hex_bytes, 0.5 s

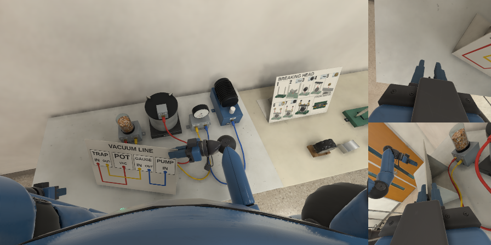R -49 673 249, -95 30 -5, 12 50 86, 13. L -528 761 107, -5 97 25, 98 0 21, 28. Base. Camera 897, 0 86 51, 100 0 0

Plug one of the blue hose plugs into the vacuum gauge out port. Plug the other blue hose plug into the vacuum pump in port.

8007F1800800800800B2F800800800800800800B3F800800800
